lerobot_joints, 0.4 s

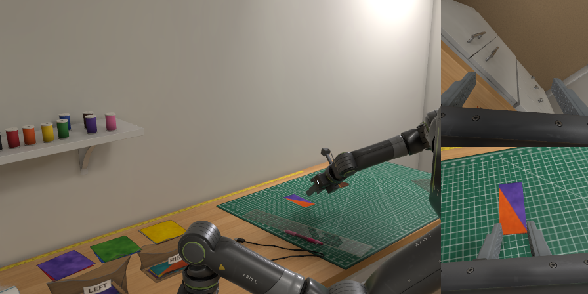R joints -24 70 101 19 -51 -100, 380 -676 964, 46 -55 -70, -77 -64 0, 35. L joints 49 11 68 14 -115 8, 641 234 1015, 0 0 -100, 0 100 0, 110. Torso joints 825. Camera 491 1026 1648, 13 -95 -29, -99 -13 -3
{"right_j1.pos": -24.2, "right_j2.pos": 70.0, "right_j3.pos": 100.5, "right_j4.pos": 18.7, "right_j5.pos": -51.2, "right_j6.pos": -100.0, "right_grip.pos": 32, "left_j1.pos": 48.8, "left_j2.pos": 11.5, "left_j3.pos": 67.9, "left_j4.pos": 13.8, "left_j5.pos": -115.4, "left_j6.pos": 8.2, "left_grip.pos": 100, "t1.pos": 825.1}

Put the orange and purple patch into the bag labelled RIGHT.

{"right_j1.pos": -16.2, "right_j2.pos": 60.7, "right_j3.pos": 89.5, "right_j4.pos": 16.7, "right_j5.pos": -47.5, "right_j6.pos": -110.9, "right_grip.pos": 32, "left_j1.pos": 48.7, "left_j2.pos": 11.5, "left_j3.pos": 68.0, "left_j4.pos": 13.8, "left_j5.pos": -115.4, "left_j6.pos": 8.2, "left_grip.pos": 100, "t1.pos": 825.1}
